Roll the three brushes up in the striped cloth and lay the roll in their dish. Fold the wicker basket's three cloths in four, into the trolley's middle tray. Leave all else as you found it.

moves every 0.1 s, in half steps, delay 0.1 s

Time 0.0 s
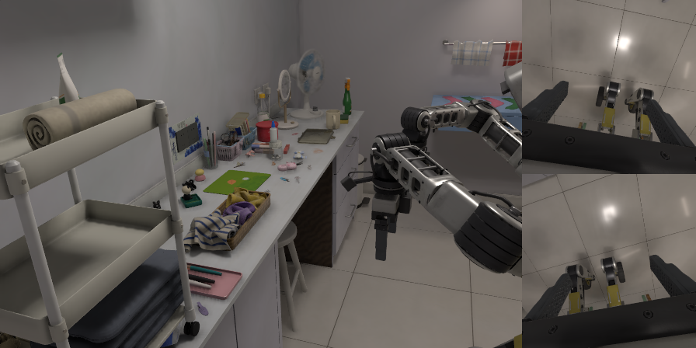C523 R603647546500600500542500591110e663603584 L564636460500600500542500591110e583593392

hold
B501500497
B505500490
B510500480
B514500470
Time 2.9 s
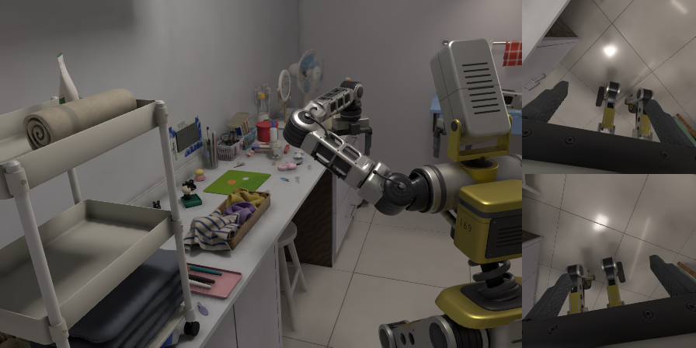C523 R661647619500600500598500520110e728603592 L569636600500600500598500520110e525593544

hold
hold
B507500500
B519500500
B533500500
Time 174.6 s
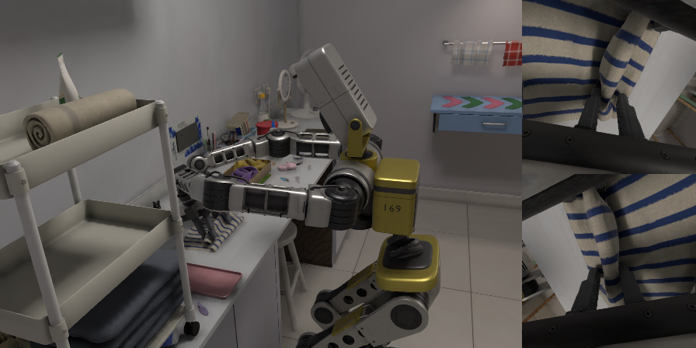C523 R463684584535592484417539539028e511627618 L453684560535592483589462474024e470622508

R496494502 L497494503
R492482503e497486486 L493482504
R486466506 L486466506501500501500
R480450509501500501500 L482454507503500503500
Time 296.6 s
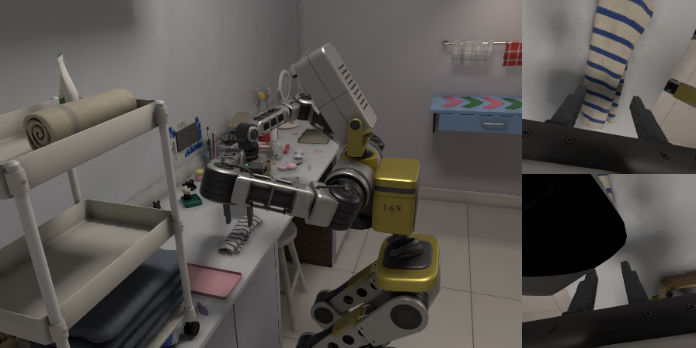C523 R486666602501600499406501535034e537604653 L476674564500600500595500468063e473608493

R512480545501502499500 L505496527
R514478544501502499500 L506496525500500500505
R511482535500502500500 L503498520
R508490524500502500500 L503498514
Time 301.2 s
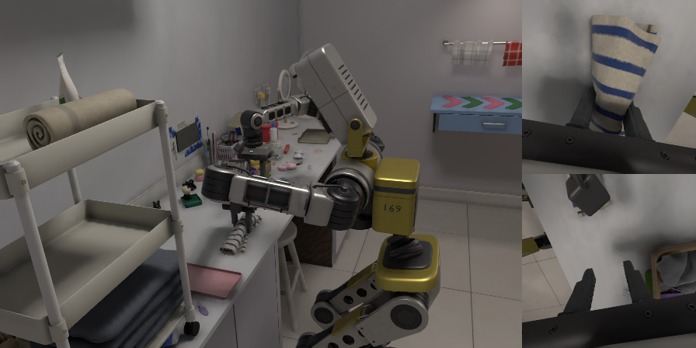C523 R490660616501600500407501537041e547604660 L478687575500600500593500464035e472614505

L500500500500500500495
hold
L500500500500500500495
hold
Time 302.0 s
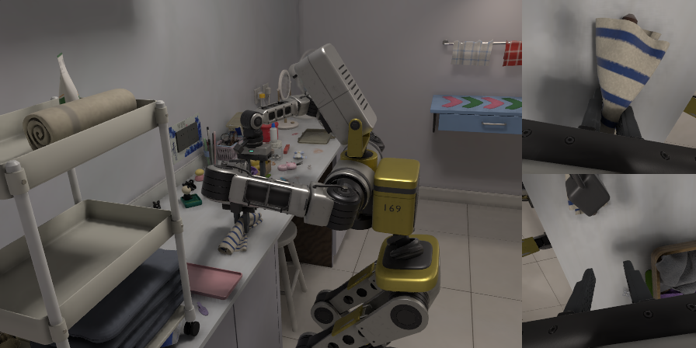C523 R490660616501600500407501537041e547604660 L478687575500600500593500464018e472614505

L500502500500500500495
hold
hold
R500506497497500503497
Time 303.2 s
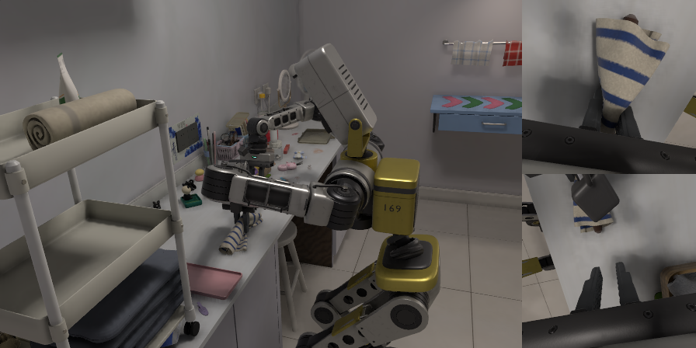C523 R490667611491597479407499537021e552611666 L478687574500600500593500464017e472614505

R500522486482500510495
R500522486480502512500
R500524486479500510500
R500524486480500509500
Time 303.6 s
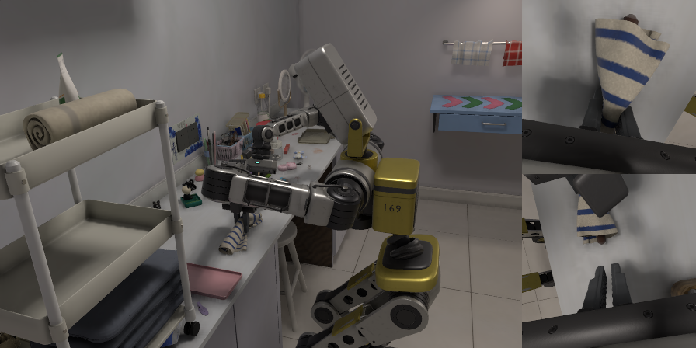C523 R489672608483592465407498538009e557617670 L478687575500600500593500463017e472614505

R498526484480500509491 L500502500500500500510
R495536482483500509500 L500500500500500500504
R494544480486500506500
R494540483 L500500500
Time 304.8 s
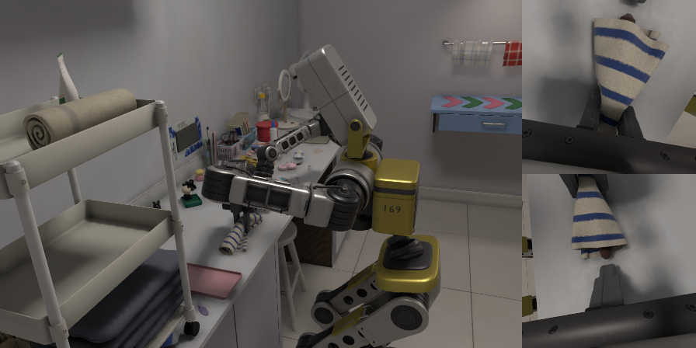C523 R488686601476583449408497538000e558627671 L478687575500600500593500463021e472614505

R496500490
R496500490499500501500
R497500489
R497500489
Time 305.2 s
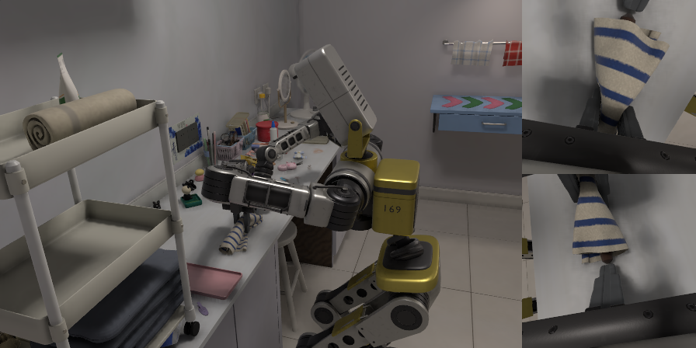C523 R487686599476583449408497538000e557627671 L478687575500600500593500463021e472614505

R496500490
R496500490
R496500490
R496500490
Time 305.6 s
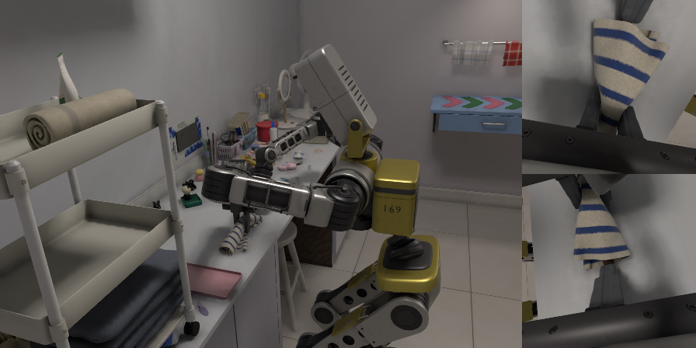C523 R487686597476582449408497538000e555627670 L478687575500600500593500463021e472614505

R494500489
R495500487
R497500489
R497500489
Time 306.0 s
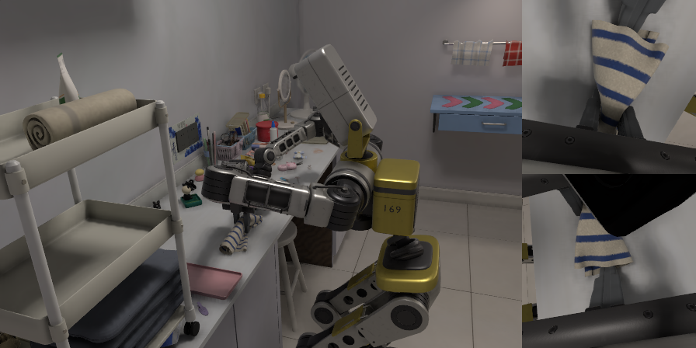C523 R485686595476582449408497538000e552626669 L478687575500600500593500463021e472614505

R497500492
hold
R499500499
hold
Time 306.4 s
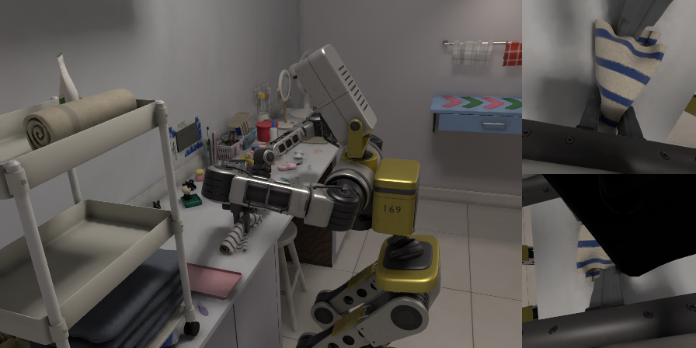C523 R485686593476582449408497538000e551626668 L478687575500600500593500463021e472614505

R500500500
L500500500500500500495
R503500506
R505498513 L500500500500498500495
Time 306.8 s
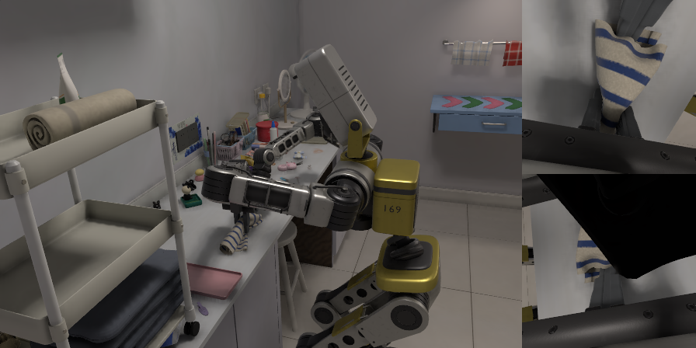C523 R485686593476582449408497538000e551626668 L478687575500600500593500463018e472614505

R509496522
R512492531501500499510
R513486532504500496508
R509480531508500494510
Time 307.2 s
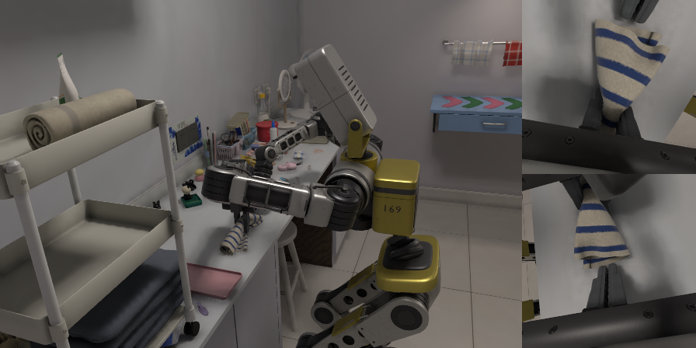C523 R487684599477583449408497538007e555627670 L478687575500600500593500464017e472614505

R505476530511500494500
R502472527513500495507e500474497
R502472524513500495500e498470496
R502472521514500494500
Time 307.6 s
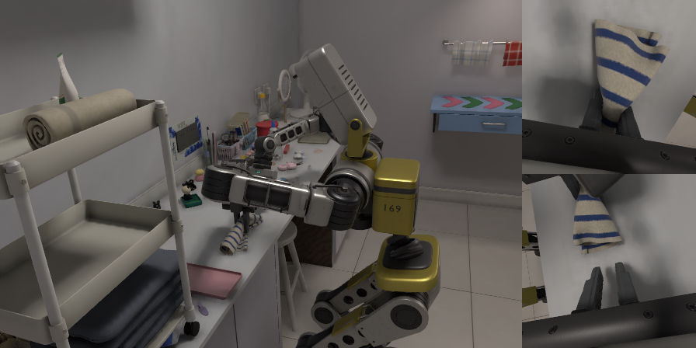C523 R488678605480588457407497538019e557623671 L478687575500600500593500464017e472614505

R500480517510500496500 L500500500
hold
hold
R500500500
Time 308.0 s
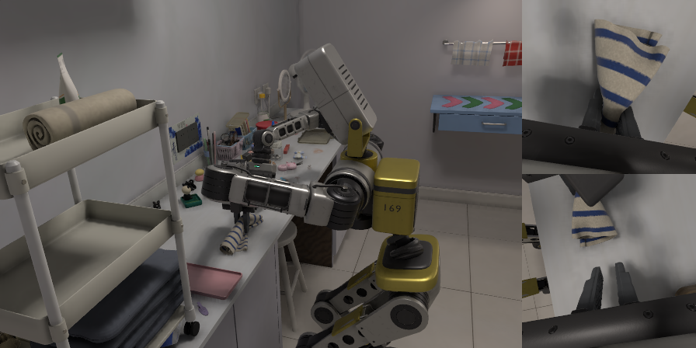C523 R488675608482591462407498538019e557619670 L478687574500600500593500464017e472614505

hold
R500496503501500499506
R502486510507500496500 L500494500
R502474518511500494506 L499488499
R502470524513498495500 L500482497
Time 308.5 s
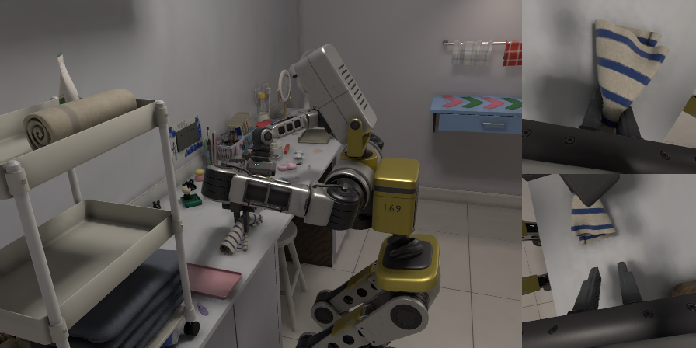C523 R489673609484592465407498538031e557618670 L478686574500600500593500464017e472614505

R502472524514498494506 L500478497
R502472524513500493500 L498476496
R502474521511500494503 L497476494
R502480518510500496500 L497476494
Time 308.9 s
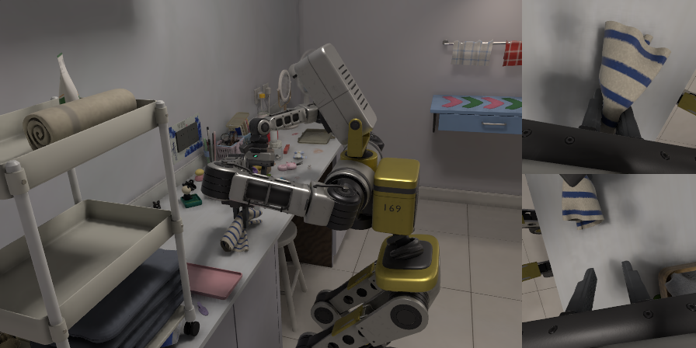C523 R489666615488596474407499537040e556614668 L477682574500600500593500464017e472612503

R502486513 L496478493
L497478492
R500498503501500499500 L497480492e504486493
R500500500 L497484494e506482494
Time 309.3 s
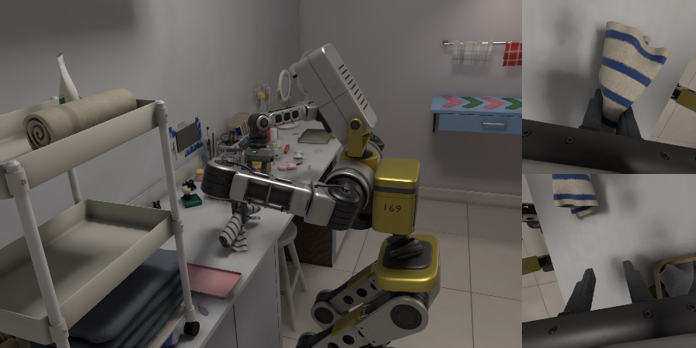C523 R489664617490597477407499537040e556612668 L477677572500600500593500464017e472610501

L498490496e503492497
L499494499
hold
hold
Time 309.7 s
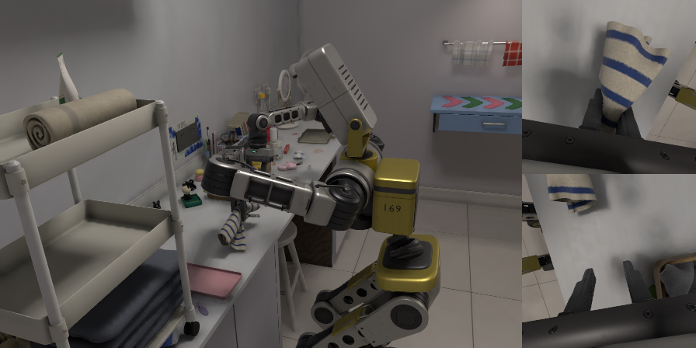C523 R489664617490597477407499537040e556612668 L476675571500600500593500464017e473608500

hold
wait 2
L496500493499494501500
L491500486499486501500
L484498479500480500500
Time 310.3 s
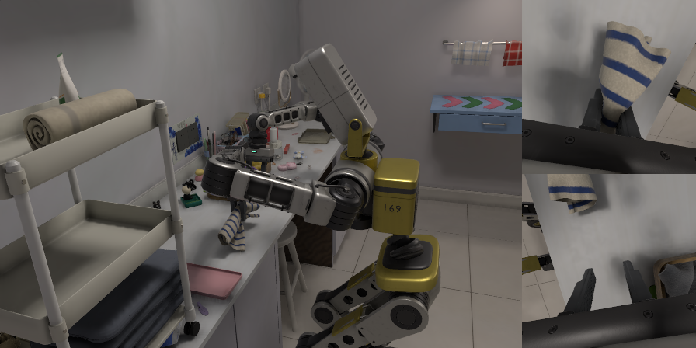C523 R489664617490597477407499537040e556612668 L476675571500600500594500466017e473608500

L480496475500474500500
L478498474500472500500
L478498471500472500500
L478498471500472500500
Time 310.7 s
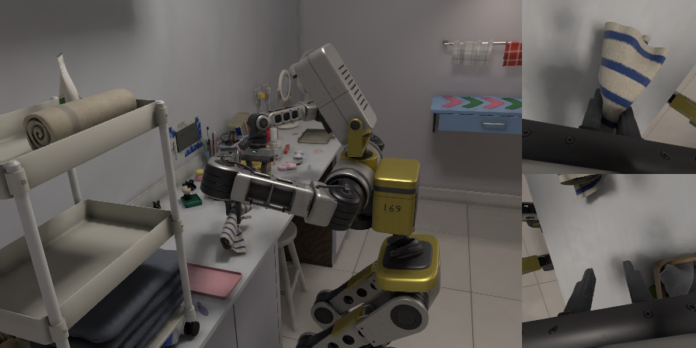C523 R489664617490597477407499537040e556612668 L472675566500600500599500483017e473608495

L480496472500472500500
L478498474500472500500
L480498472500472500500e505494474
L478498471500472500500e506492473
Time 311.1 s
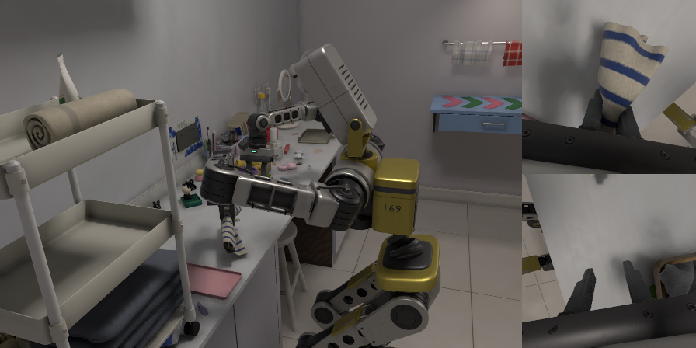C523 R489664617490597477407499537040e556612668 L467674559500600500600500505017e474608488

L480498472500472500500
L478498474500472500500
L478498474500470500500
L478498474500470500500
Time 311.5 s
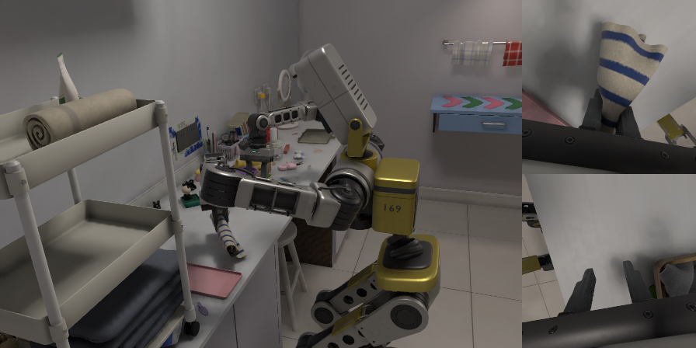C523 R489664617490597477407499537040e556612668 L462674553500600500596500526017e475607483

L478498471500472500500
L478498471499472501500
L478496471499472501500
L478496474500472500505
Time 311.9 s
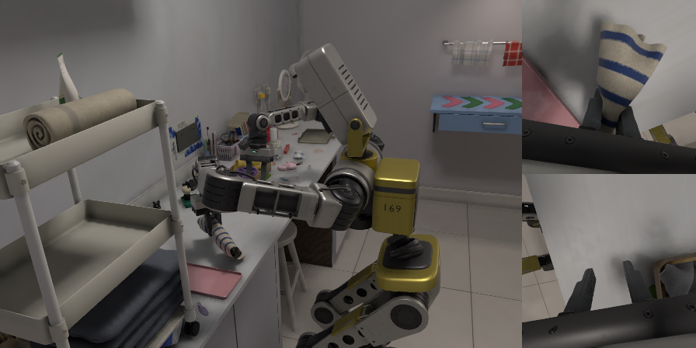C523 R489664617490597477407499537040e556612668 L458673547499600500588500547017e476608478

L478498474500472500500e507496481
L478498471500472500500e508496480
R500500500 L478498471500472500500e508500480
L477500467500472500500e507504479
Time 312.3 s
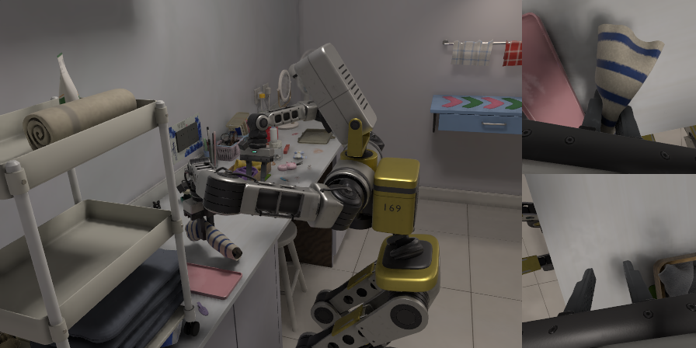C523 R489664617490597477407499537040e556612668 L453673541499600500576501565017e477607473

L472500462500472500500e508504474
L468504453500472500500e509506473
L463506446500472500500e511508471
L460506440500472500500
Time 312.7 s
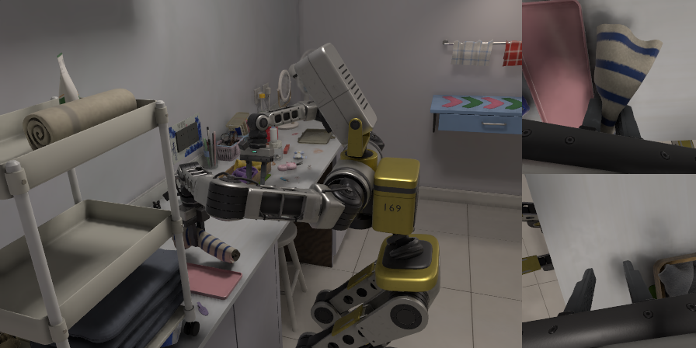C523 R489664617490597477407499537040e555612668 L447673532499600500560500580017e479608468

L459508436500474500500
L459518436500476500500
L463528443500478500500
L478536465499486501500
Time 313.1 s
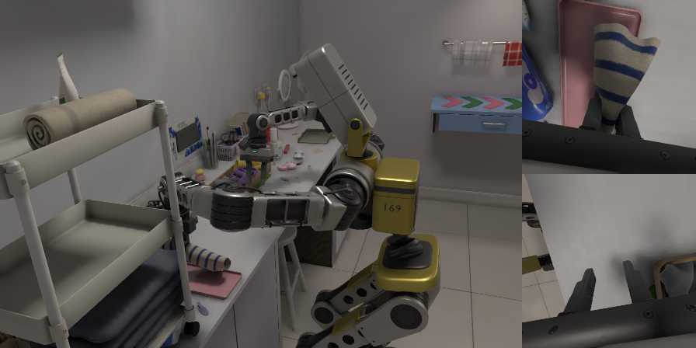C523 R489664617490597477407499537040e556612668 L438676518500600500543500590017e482612461

L493536487
L499522499
hold
hold
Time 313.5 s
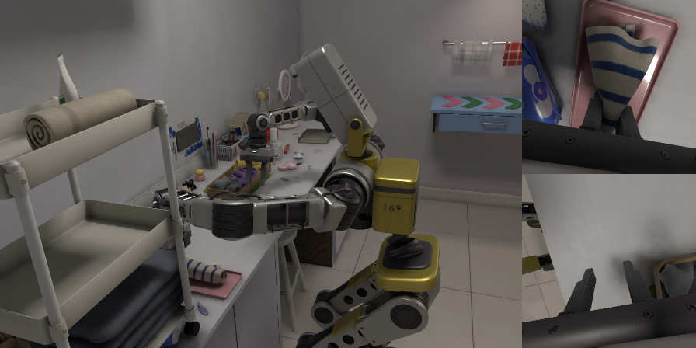C523 R489664617490597477407499537040e556612668 L435683513499600499537501593017e482615459

hold
hold
L500500500501500499500
L498502496501502499500
L498504493501504499500
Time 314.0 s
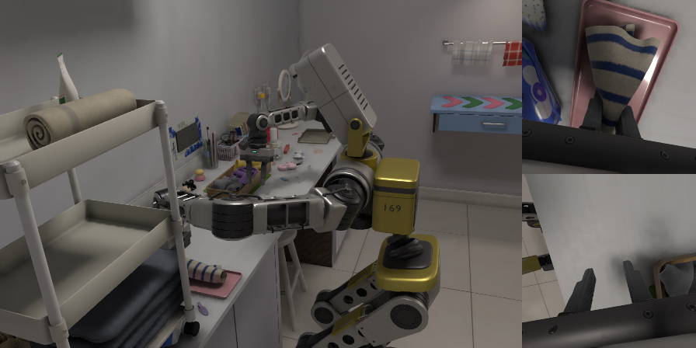C523 R489664617490597477407499537040e556612668 L435683513500600500537500593017e482615459

L497504492
L498506490501504499500e501496499
L498508490e501496499
L498506493500504500500e500500500
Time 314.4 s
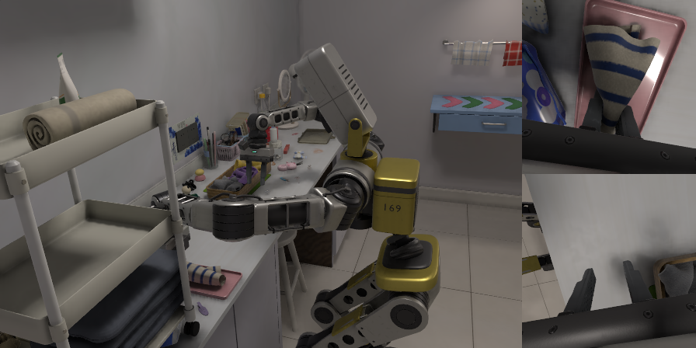C523 R489664617490597477407499537040e555612668 L434684511501600501540499592017e482615459

L498508493e500508497
L498508496e500508497
L499508499e499502501
L500506500
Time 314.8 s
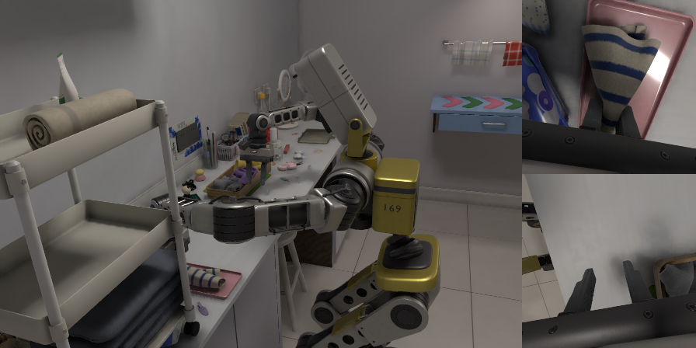C523 R489664617490597477407499537040e556612668 L434686510500600501541499591017e482616458

hold
hold
L503502503499502501510
L503500506497502500515
L503500508
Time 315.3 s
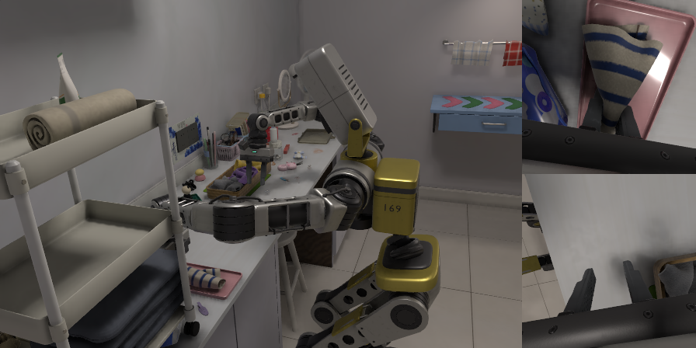C523 R489664617490597477407499537040e556612668 L434686510500600501542500591026e482616458

L504498510500500500509
L506498511
L506498511500500500510
L504498510
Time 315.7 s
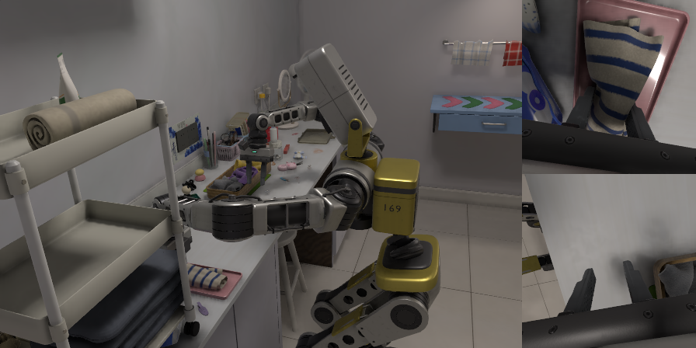C523 R489664617490597477407499537040e556612668 L435686512500600500542500591041e482616459

L504496510500500500507
L504496510
L504496510500500500506
L504496510
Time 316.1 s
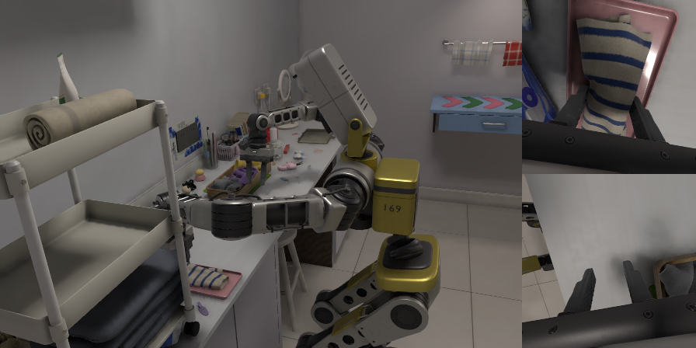C523 R489664617490597477407499537040e556612668 L436685514500600500542500591058e481615460

L504494507
L503488503
L501480501
L500470500
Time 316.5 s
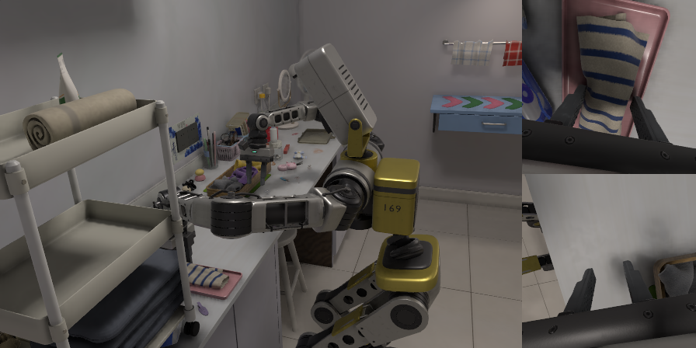C523 R489664617490597477407499537040e556612668 L437684516500600500542500591064e481615461

L501462501500500500503
L507460507
L512462514
L516466518e502480507
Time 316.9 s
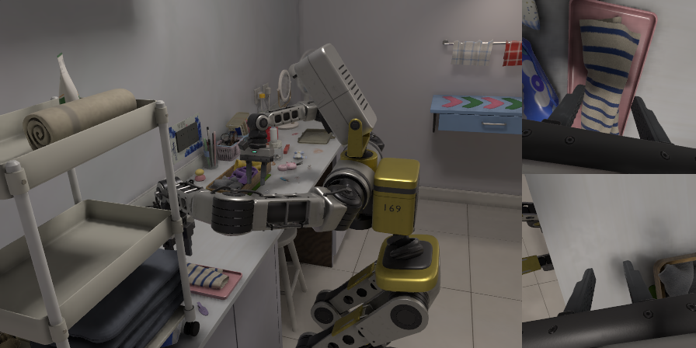C523 R489664617490597477407499537040e556612668 L438676517500600500542500591067e482612460

L516468521e502478510
L517470522
L517472522
L516476518
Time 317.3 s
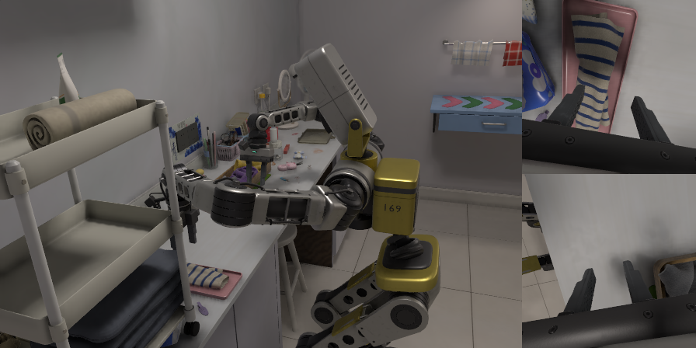C523 R489664617490597477407499537040e556612668 L441669521500600500542500591067e482608462

L512482514
hold
L501498501
hold
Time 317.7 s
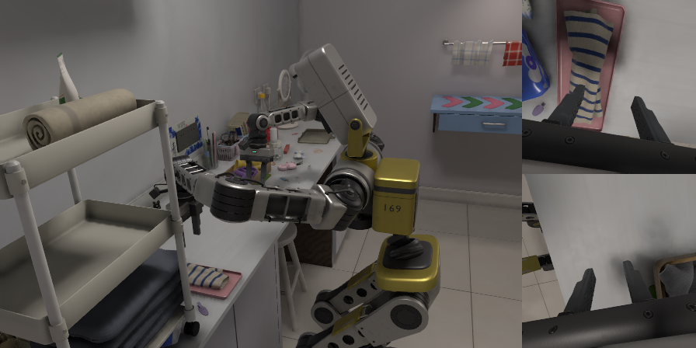C523 R489664617490597477407499537040e556612668 L444665524500600500542500591067e482607463

hold
R497500503501506499500 L501500501500506500500
R493500507503512497500 L503500503500512500497
R488498513503518497500 L507500504500518500500
R483498515504524496500 L510498504500524500500
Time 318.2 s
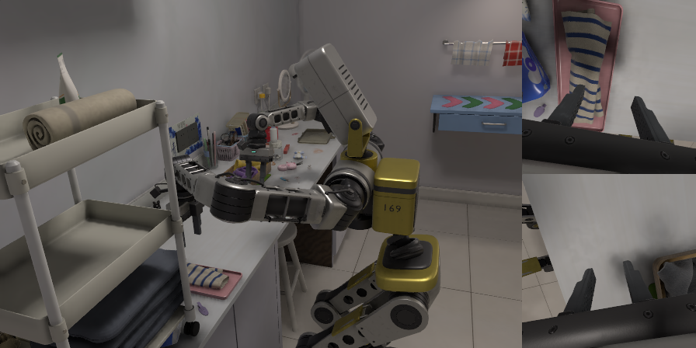C523 R488664617490597479409500541040e555611667 L444664524500600500546500589064e482607463

R482498516506526494500e486486489 L510496504500526500500
R483498515506524494500e488482489 L509498505500526500500
R485498516506524494500 L510498507500526500500
R485498516506524494500 L510498507500526500497
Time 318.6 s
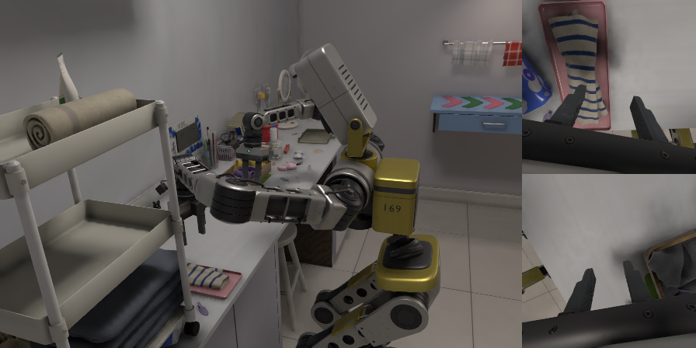C523 R485664621491598484418502557040e553609665 L446664525500600500562500578064e482607463

R485500516504526496500 L510498504500526500500
R485500516504526496503 L510498504500526500500
R483498517506524494500 L510496504500526500500e501494501
R482498516506524494500 L509496505500526500500
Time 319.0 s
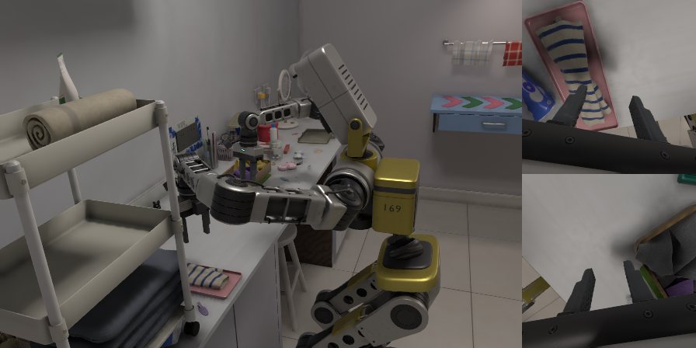C523 R481663624492599489431502572043e550607664 L449664527500600500577500564061e482607463

R483498515506526494500 L510498507500526500500
R485498516506526494500 L511500505500526500500
R485498516504524496500 L510498504500526500497
R485498516504524496500 L509496505500526500500
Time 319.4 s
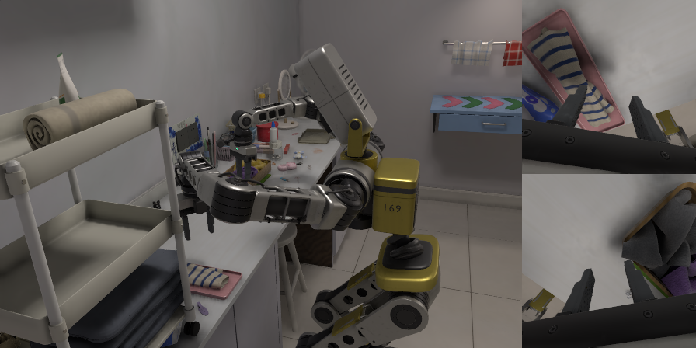C523 R478663628495600495446502584043e546606661 L451663528500600500588500547061e482607463

R485500516506524494500 L509498505500526500500
R485498513506524494500 L509498505500526500500
R488498510504520496500 L511498505500526500500
R492500509503514497500e493492490 L511498505500526500497
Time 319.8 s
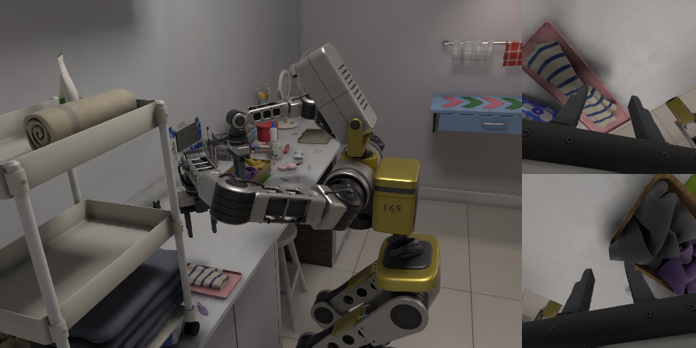C523 R474662631499600499463501593043e542605658 L453662529500600500596500529058e482607463

L509498505500526500500
R499498501 L509498505500524500500e501494501
L511496505500526500500
L511496505500526500500
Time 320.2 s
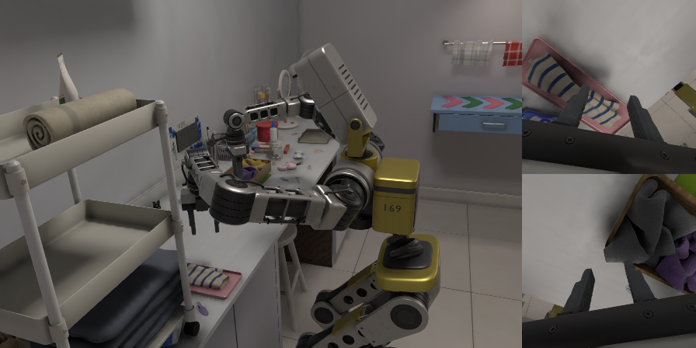C523 R473662632500600500469500595043e541604657 L455662530500600500600500509055e482607463

L509498505500526500500
L509498505500526500497
L509498505500526500500
L510498504500526500500
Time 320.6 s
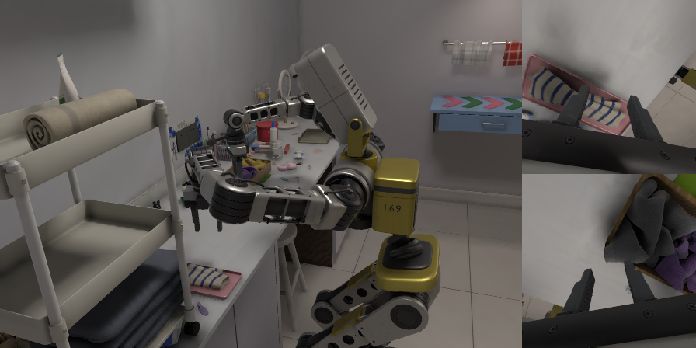C523 R473662632500600500468500595043e541604657 L457661532500600500599500489051e482607464

L510498504500526500500
L510498504500524500500
L509498505500520500500
L504498504500514500500
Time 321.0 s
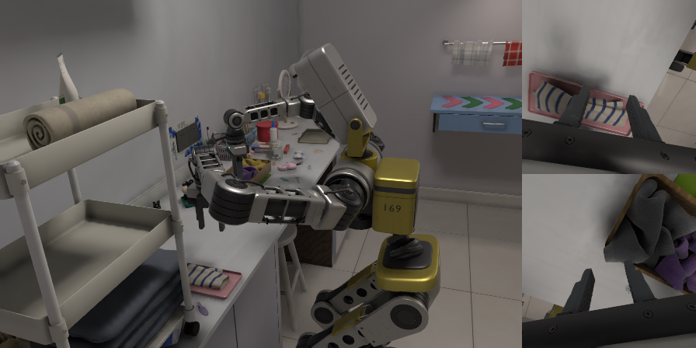C523 R473662632500600500468500595043e541604657 L459661533500600500595500469052e482608464

hold
L500500500500502500500
hold
hold
